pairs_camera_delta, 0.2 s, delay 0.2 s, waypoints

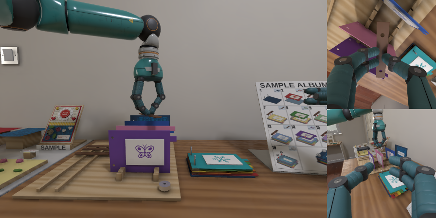R 325 -27 337, -92 -3 39, 39 -7 92, 26, tips 0 -22 146, 12 21 146, -12 21 146. L -43 3 482, 0 100 8, 86 -4 51, 3, tips 0 9 144, 12 -12 146, -12 -11 146. Base. Head 36 4. Camera 212, 0 -100 -8

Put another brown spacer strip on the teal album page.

R: position x=+0 y=+0 z=+0 rotation rx=-0.1 ry=+0.0 rz=-0.1 grip=-1 thumb thumb_x=+0 thumb_y=+0 thumb_z=+0 index index_x=+0 index_y=+1 index_z=+0 middle middle_x=+0 middle_y=+0 middle_z=+0 | L: position x=+82 y=+20 z=-4 rotation rx=-0.2 ry=+17.4 rz=+1.0 grip=-3 thumb thumb_x=+0 thumb_y=-17 thumb_z=-9 index index_x=+0 index_y=+12 index_z=-5 middle middle_x=+0 middle_y=+14 middle_z=-6 | base forward=+0 left=+0 turn_left=+0.0
